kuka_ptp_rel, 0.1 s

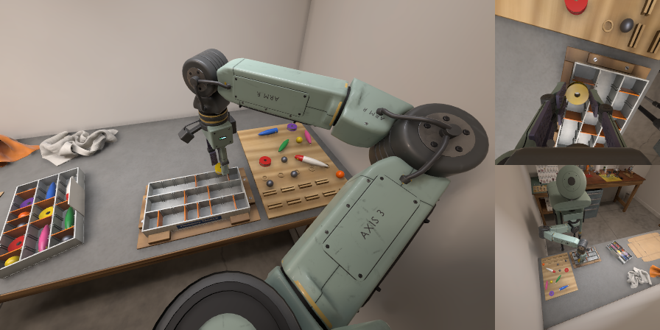R joints 70 111 -73 119 -64 94 -51, 612 -38 883, 1 -1 -100, -97 -24 0, 38. Torso joints 531. Base. Head -14 46. Camera 234 -20 1262, 67 -17 -72, -24 -97 0

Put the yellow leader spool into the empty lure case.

PTP_REL {A1 -1.05, A2 -0.10, A3 1.44, A4 2.53, A5 0.93, A6 -0.20, A7 7.28}
GRIP(33.9)
